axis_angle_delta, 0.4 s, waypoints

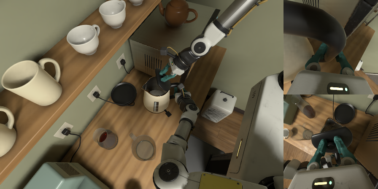R 480 -81 341, 49 38 -78, 60 -80 -1, 18. L 410 -151 175, 53 -72 -44, -81 -59 -2, 13. Camera 354 248 837, 29 -36 -89, -86 -51 -7

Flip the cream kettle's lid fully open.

right position: -2.6 -2.1 0.2; rotation: 0.61 -0.79 0.00 13.7; gripper: 0.0
left position: 0.3 0.3 0.3; rotation: -0.25 -0.77 0.59 0.5; gripper: 0.0
